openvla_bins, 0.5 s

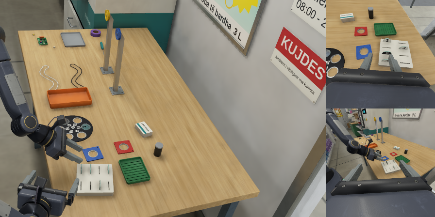R -299 196 1077, 6 -37 93, 98 19 1, 110. L -301 163 1395, 67 49 56, 16 64 -75, 47. Camera 1109, 18 -77 -61

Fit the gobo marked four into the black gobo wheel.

128 128 128 128 128 128 255 127 144 117 127 128 130 109
